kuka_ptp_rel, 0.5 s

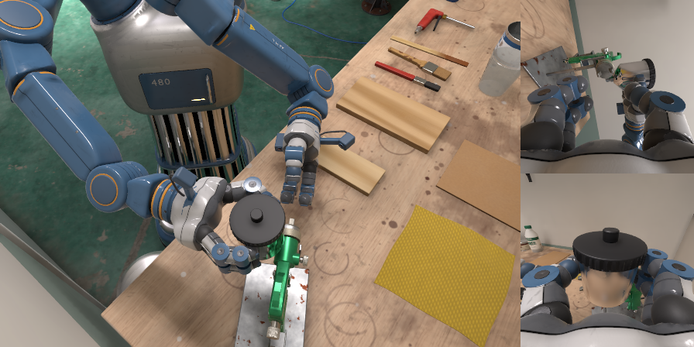R joints 9 85 43 52 60 33 -42, 713 145 217, 45 89 5, 89 -45 -5, 59, tips 0 -40 116, 15 42 117, -15 42 117. L joints -29 84 -70 112 -8 -94 -140, 619 222 164, 96 -29 -3, -1 -15 99, 41, tips 0 32 116, 14 -32 117, -17 -30 117. Torso joints 253. Camera 946 128 687, -56 6 -83, 12 99 -1

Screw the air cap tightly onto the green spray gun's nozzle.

R: PTP_REL {A1 0.03, A2 -0.02, A3 0.03, A4 0.07, A5 0.02, A6 -0.03, A7 -0.05}
R: GRIP(43.9)
L: PTP_REL {A1 -0.03, A2 -0.15, A3 -0.22, A4 2.27, A5 -0.22, A6 -2.19, A7 -0.18}
L: GRIP(45.6)
